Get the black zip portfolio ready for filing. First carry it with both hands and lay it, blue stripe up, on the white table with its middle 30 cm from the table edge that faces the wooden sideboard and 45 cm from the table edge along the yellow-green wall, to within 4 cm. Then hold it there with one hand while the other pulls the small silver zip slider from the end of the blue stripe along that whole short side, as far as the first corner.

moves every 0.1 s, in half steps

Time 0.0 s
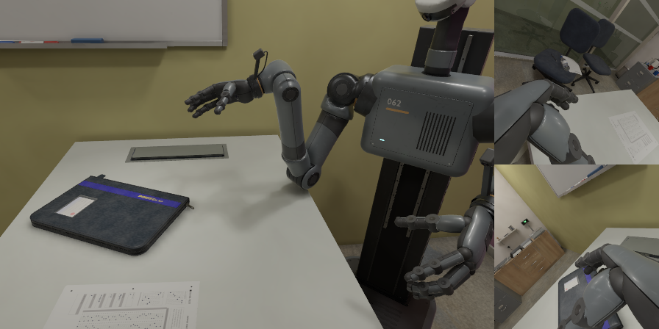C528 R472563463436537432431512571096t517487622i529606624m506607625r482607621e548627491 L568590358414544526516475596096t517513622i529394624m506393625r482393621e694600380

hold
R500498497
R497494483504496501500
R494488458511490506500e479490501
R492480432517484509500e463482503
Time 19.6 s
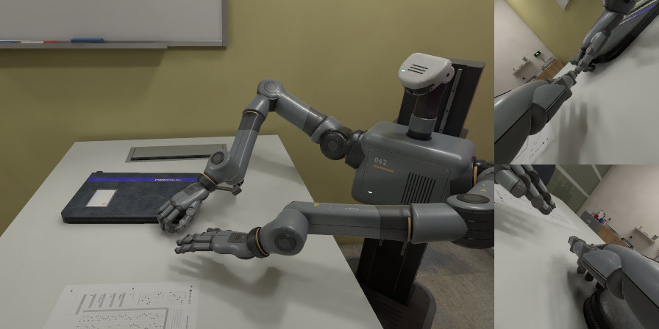C528 R457645438476595480425469442000t567595579i527581605m506584611r484579605e521574539 L484642400469594509590533473027t558397574i533360600m506347602r478356597e609591381

R530506547501512496500m500498501
R525506540501510496500
R521506533500508497500m500499500
R513506524500508497500m500499500r500500499
R508506514
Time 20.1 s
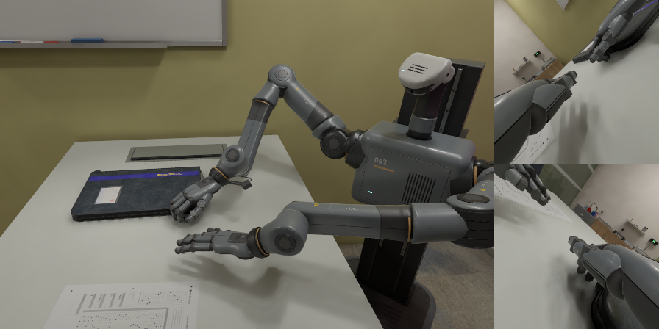C528 R462645447476595482420470448000t567595579i527581605m506583611r484578605e529564540 L484642400469594509590533473027t558397574i533360600m506347602r478356597e609591381

R507498501501504499500m500500501
R506488492501506499500
R501468487500512500500r500501501
R499452490500516500500m500501499
R497452497500520500500
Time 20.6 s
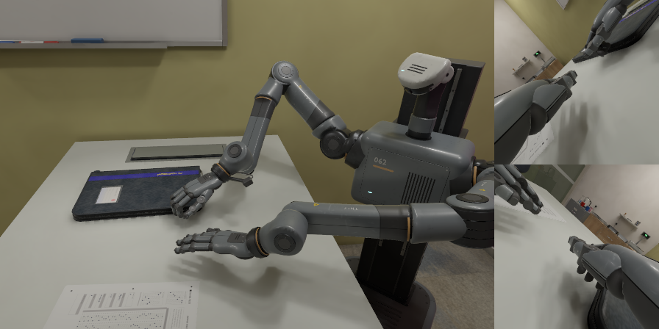C528 R463639446475596485416471455000t567595579i527581605m506583612r484579605e531560538 L484642400469595509591533473027t558397574i533359600m506347602r478356597e609591381

R496462501500520500500
R496480501500512500500m500501500
hold
R500498500500502500500 Li500500499
hold
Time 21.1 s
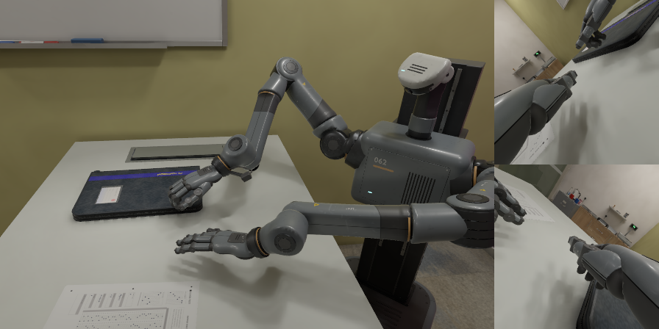C528 R462634447474596488411471464000t567595579i527581605m506585611r484579606e533557536 L484642400469595509591533473027t558397574i533360600m506347602r478356597e609591381

hold
R483500520500506500500 L497500511i500499499
R462500544501514499500 L494502525i501496495
R446498562501522499500e504506513 L491504537501502499500
R438498573500526500500e500510514 L490504544
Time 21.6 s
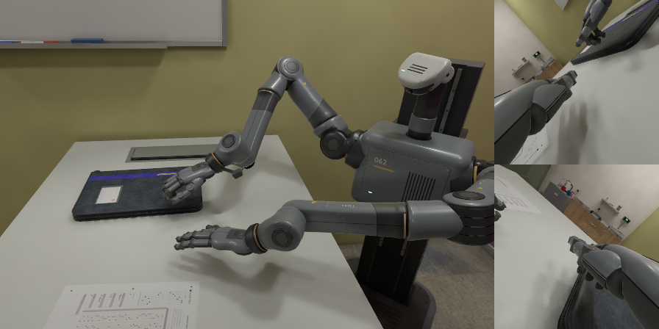C528 R455634455473596491408472473000t567595579i527581605m506585611r484579606e534557537 L483642405469595510590533473026t558397574i533361601m506347602r478356597e607591383

R431498578500526500500 L489504545
R429498579501528499500 L489504545
R432498579501528499500 L490504544
R432498579501528501500 L490506544500502500500
R432498576501528501500 L489504545
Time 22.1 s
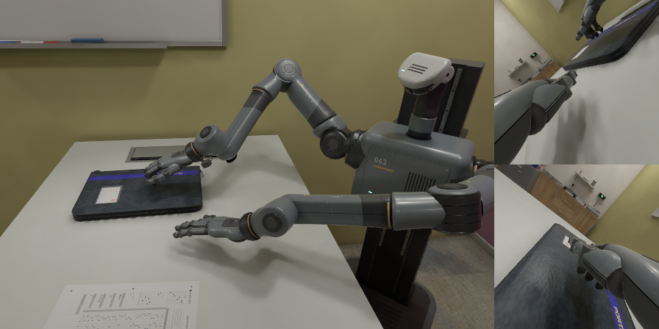C528 R435634476473596498404473497000t567595579i527581605m506585611r484579606e532559538 L480643417469595510590532472026t558397574i533361601m506347602r478356597e602589389

R431498575501528499500 L489502545e484490527
R429498576501528499500 L490504544500502500500e484492527
R429498576501526501500 L489504545
R428498575501526501500 L489504545
R428496575501528501500 L490506544
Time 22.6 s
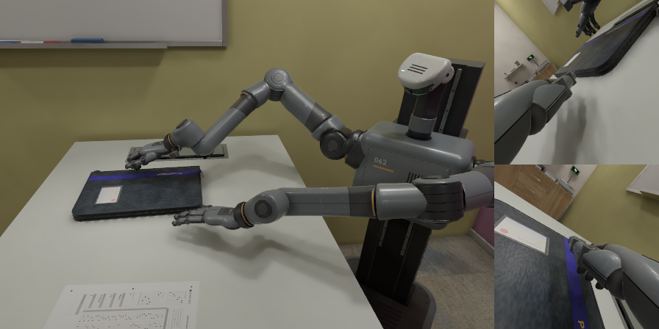C528 R415633498474596505406474522000t567595579i527581605m506585611r484579606e525568538 L476644430470595510590532471026t558397574i533361601m506347602r478356597e598588396

R429498573501528501500 L490514541
R432504571503526500500 L491520537500502500500
R449524551501518499500 L494526525
R469544528500512500500e475576497 L497526514
R486542508 L499522507
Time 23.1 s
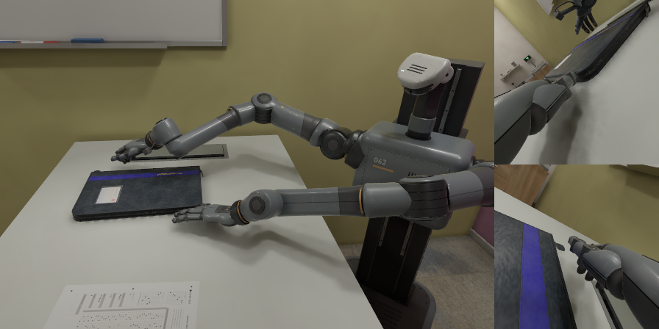C528 R400638513477597511412475541000t567595579i527581605m506585611r484579606e515590539 L474650438470595510590532470026t558397574i533360601m506347602r478356597e595592402

R499536499 L501516504
R501518496 L501508504
R501506496501500501500 L500502500
hold
hold
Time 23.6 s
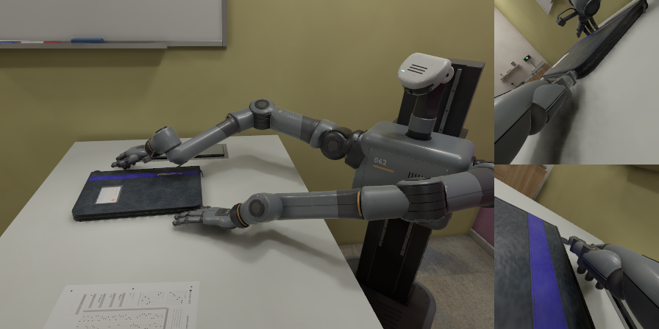C528 R399643513476596512413474541000t567595579i527581605m506585611r484579606e514594539 L474652439470595511590532470026t558397574i533360601m506347602r478356597e594593402

hold
R500504500 L501504499
R500508500 L501508499
R500510500 L500512500e503520494
R501510501 L500512500i500497496
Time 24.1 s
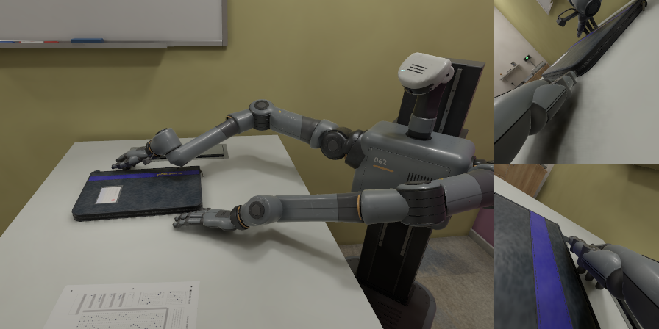C528 R399645513476596512413474541000t567595579i527581605m506585611r484579606e514595539 L474654439470595511590532470027t558397574i533359599m506347602r478356597e594595402

R500500500 L500500500i500497496
hold
Li500498496
Li500498497
Li500498497
Li500498496
Li500497496
R500502500 Li500497495
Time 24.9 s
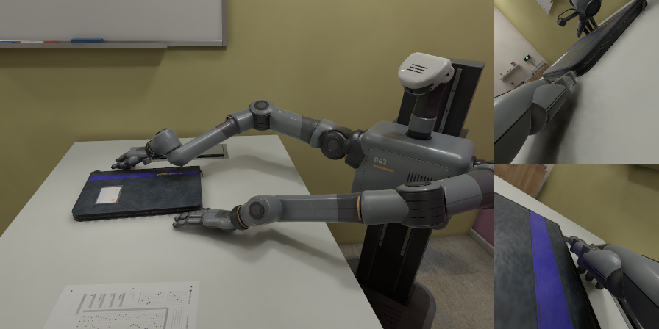C528 R399645513476596512413474541000t567595579i527581605m506585611r484579606e514595539 L474654439470595511590532470027t558397574i533359599m506347601r478356597e594596401

R500506500 Li500497495
R501510501
R501512501 Li500498498
R500498500
R500498500m500499501 Li500498498
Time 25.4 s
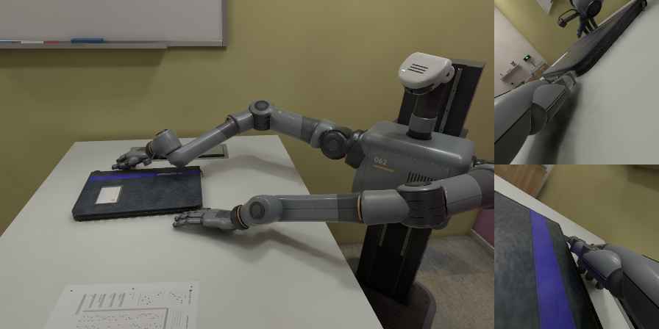C528 R399645513476596512413473541000t567595579i527581605m506585611r484579606e514595539 L474654439470595510590532470028t558397574i533357597m506347601r478356597e594596402

Li500498497
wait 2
Li500498498
R501500499 L500498503
R504496490499500499500 L500496511
R504494479 L503494520499500501500
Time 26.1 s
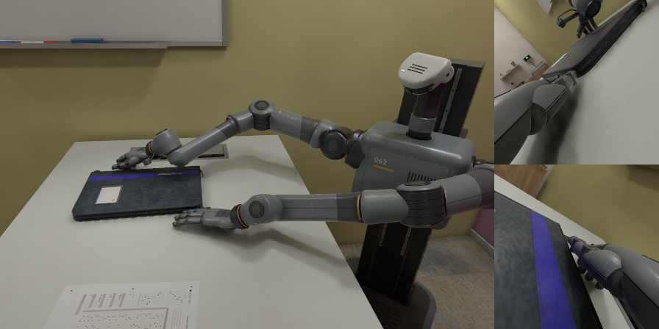C528 R400645512477597511413474541000t567595579i527581605m506585611r484579606e514595539 L474653440470595511590532470029t558397574i534356595m506347601r478356597e594596402

R503494466 L510494518
R501496456499502501500 L521496513500498500500
R500498443 L535500507
R500500435501502501500i500498499 L544500504501498501500e524510453
R501500431 L545500503501496501500e527512453
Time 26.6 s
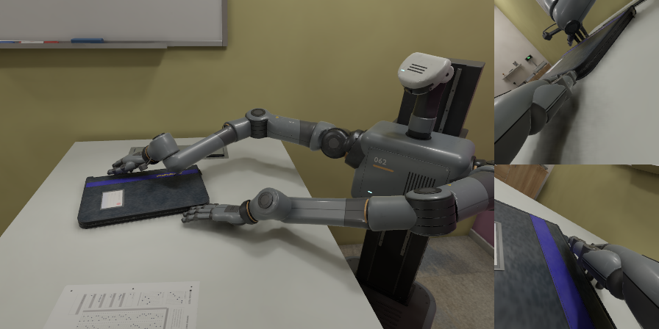C528 R400644500476597511414474543000t567595579i527583605m506585611r484579606e510602534 L481652442469594509590533472029t558397574i533356595m506347601r478356597e598597394

R501500431501500501500i500497499 L545502503i500501500
R503500429501500504500 L542502503500498500500
R504500428 L538500504499498499500
R506500429501500501500 L537500506500498497500i500501501
R506500429501502501500 L535500504501496499500
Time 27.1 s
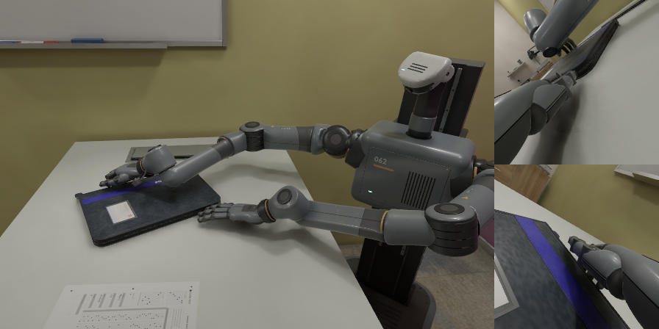C528 R401644481475596513414472543000t567595579i527581604m506585611r484579606e506610522 L492652443468594508591533475028t558397574i533357596m506347601r478356597e604601385

R509500426 L533500504500496500500
R511500426501500501500 L530502504
R511502426503500503500 L527500504499498499500
R511502432i500499500 L525500506500496500500
R510500445500500503500 L518500504
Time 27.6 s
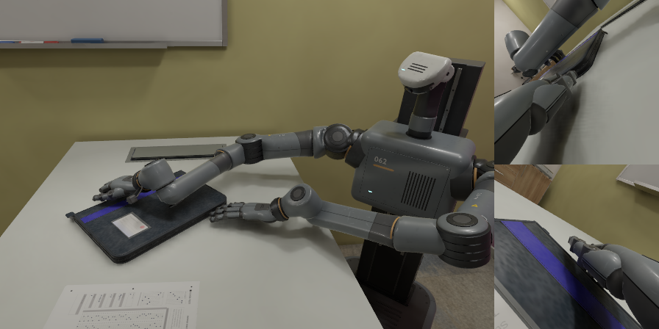C528 R404644462473595514415470544000t567595579i527581604m506585611r484579606e503615507 L500652445468594507592533479028t558397574i533358597m506347601r478356597e609604381

R506498466 L511500497
R494500497500502500500 L509500480i500500501e508486489
R490502521i500499500 L499502459500502497500i500499500e511480486
R504502530500504500500i500500501e500494525 L470502439500506497500e506474494
R518500530500506500500i500501500e503490537 L448502428500510500500e492464508
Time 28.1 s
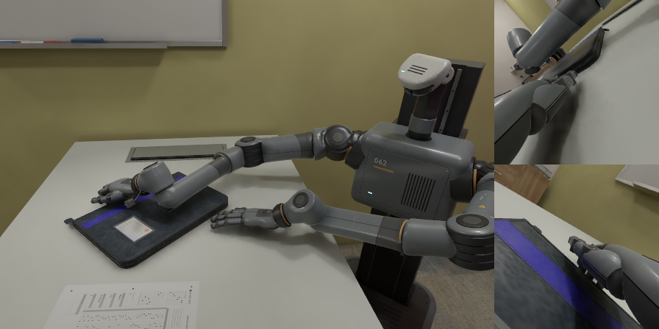C528 R404644461473595514416469546000t567595579i527580605m506585611r484579606e503615506 L499653436469595508592532477028t558397574i533357597m506347601r478356597e611600378

R524500527500506500500e503494534 L439500425500510500500i500499498
R523502525500506500500e504494533 L441502426500508500500
R518500521500506500500e503496523 L452502443500508500500
R513500516e503498517 L466498458i500499498
R508500508 L480492475i500499498
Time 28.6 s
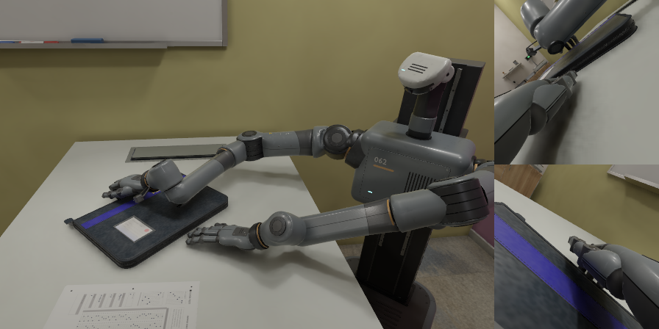C528 R409645467473595516419469550000t567595579i527581604m506585611r484579606e504614514 L485653420470595511589532469027t558397574i533359598m506347601r478356597e603582391

L492494489
L499500496500498500500i500497496
hold
hold
R501500499 L500500508
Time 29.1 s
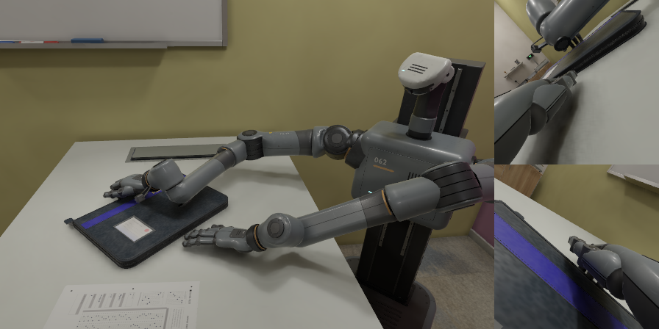C528 R409645467474595516419469550000t567595579i527581604m506585611r484579606e504614515 L484653418469595510590533470027t558397574i533359599m506347601r478356597e601580394

R508500494 L494500520
R514500489 L487500524
R517500489 L479500527
R517500489 L475498523
R516502490 L480498517i500501500
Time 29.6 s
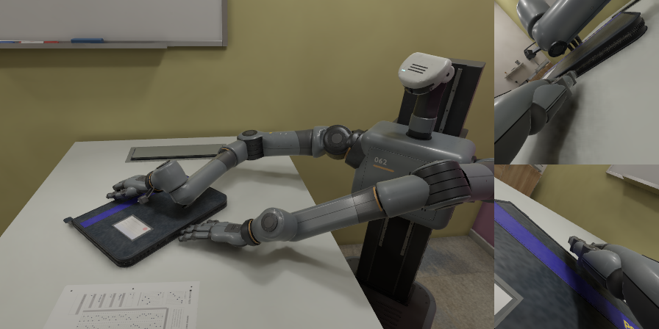C528 R412644466473595516419469550000t567595579i528588606m506585611r484581606e505614515 L480652423468594510590533471026t558397574i533360600m506349603r478356597e598581399

Ri499492499 Li500498497
R507502487i499488498r500495499
Ri499487497m500498499r501494498
Ri499485497 Li501494493m500495494
R510502487i499484496m500498499r501493498 Li501494492m500494493
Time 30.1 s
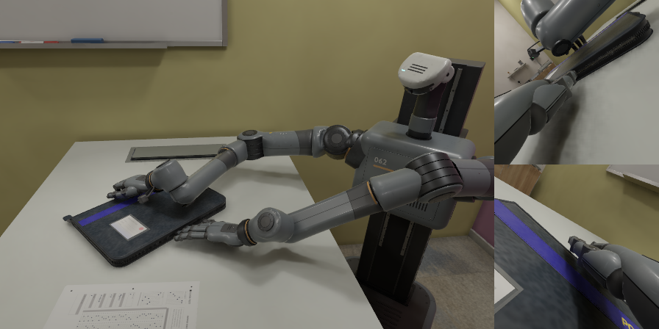C528 R413645466474595516419470551000t567595579i528589606m506586611r484582606e505614516 L478652423467594511590535472023t558397574i533363603m506352606r478356597e597580402

Ri498483496m500498499 Li501493491m500493493
R510502487501498501500i498482495r501493498 L507506521i501493490m500493493
Ri498481494m500498500 Li501493490m500492491
Ri498480494r501493498 Li501493489m500493492
Ri498480493 Li501492488m500493491
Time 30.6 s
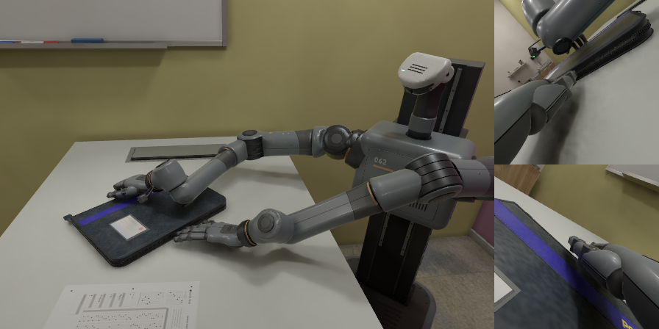C528 R412645467474595516420470551000t567595579i528587605m506584611r484579605e505614516 L478652422467594511590535473024t558397574i533362602m506350605r478356597e597580402

Ri498479493 Li501492487m500492491
Rm500501500 L507502524i501491486m500492490
Ri498479492 Li501491486m500493490
Ri498478492 Li501493490m500494491
Ri498478491 Li501494493
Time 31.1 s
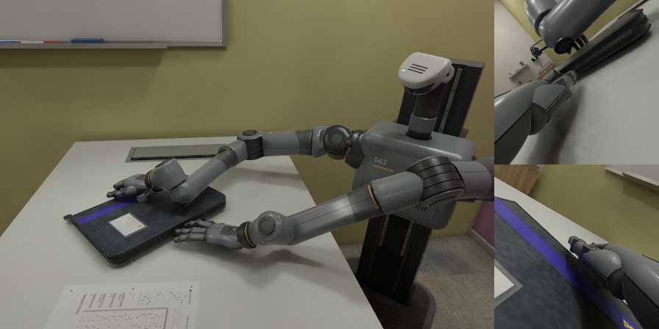C528 R412644467475595516420470552000t567595579i528585605m506584611r484578605e505614516 L478652421466593512589536472030t558397574i534357592m506344598r478356597e597581401

R514504480i498477491 Li501495495
Rr500497499 Lm500497495
Ri498477491 Li501495495
Ri498476490
Li501494494m500496494
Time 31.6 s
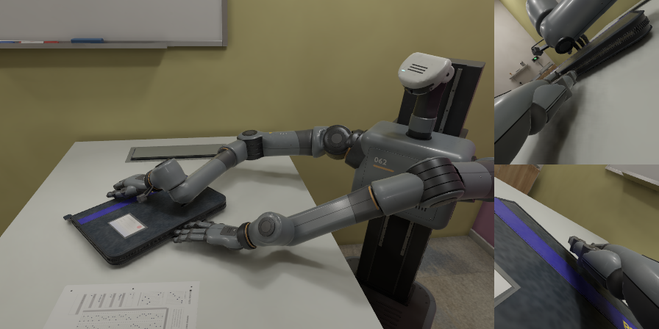C528 R412644467475595516420470552000t567595579i528584605m506585611r484577605e504614515 L477652421465593512589537473028t558397574i533358595m506346601r478356597e597581400

Ri498476490r500498500 Li501494494m500495492
Ri498476490r500499500 Li501492491m500496493
Ri498476490 Li501493492m500495491
Lm500495492
Rr500500499 Lm500494490
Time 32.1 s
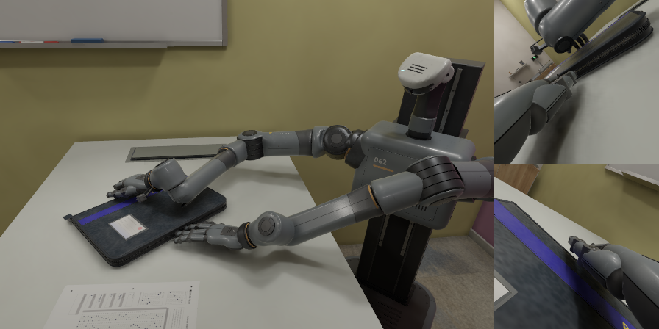C528 R412644467475595516420470552000t567595579i527583605m506585611r484577605e504614515 L478652421466593512589536473026t558397574i533360599m506348603r478356597e597581401

Rr500501500 Li501492489m500493488
Li501491488m500492487
Lm500492485
R514504480 Li501491488m500491485
Rr500501500 Lm500491483
